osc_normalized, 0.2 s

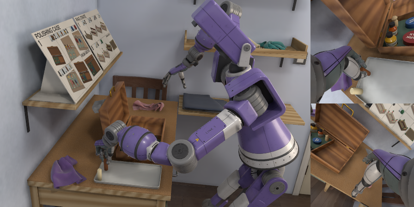R 310 -454 232, 0 0 -100, 100 0 0, 96, tips 15 -12 123, 21 106 124, 4 106 125, -13 107 122. L 602 94 63, 0 0 -100, -67 74 0, 10, tips 15 -32 124, 24 -55 125, 6 -60 125, -10 -41 59. Base. Camera 367 1209 826, 3 -92 -39, -100 -5 5

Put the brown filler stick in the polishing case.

[0.000, 0.000, 0.000, 0.000, 0.000, 0.000, -1.00, 0.000, 0.000, 0.000, 0.000, 0.000, 0.000, 0.000, 0.000, 0.000, 0.000, 0.000, 0.000, 0.000, 0.001, 0.117, 0.000, 0.000, 0.000, 1.00, 0.000, 0.000, 0.000, 0.000, 0.000, 0.000, 0.000, 0.000, 0.000, 0.000, -0.005, -0.006, 0.000, 0.000, 0.000]
